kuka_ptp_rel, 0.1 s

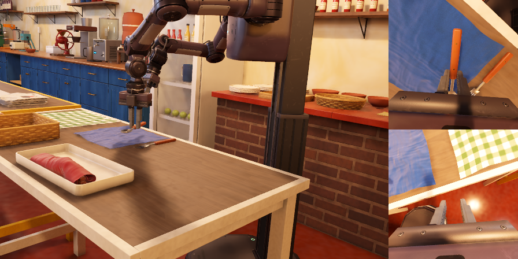R joints 10 56 -16 110 -70 -27 80, 469 -264 101, 34 24 -91, 45 -89 -7, 30. L joints 89 14 -117 84 -62 1 50, 477 47 56, 0 0 -100, -93 36 0, 15. Torso joints 788. Base. Camera 405 1418 362, -10 -97 -22, -99 9 5

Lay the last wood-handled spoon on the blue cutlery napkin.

R: PTP_REL {A1 0.07, A2 0.01, A3 0.00, A4 0.04, A5 -0.10, A6 0.01, A7 0.09}
L: PTP_REL {A1 0.24, A2 -1.21, A3 -0.51, A4 -0.82, A5 0.36, A6 0.71, A7 -3.58}
L: GRIP(9.6)
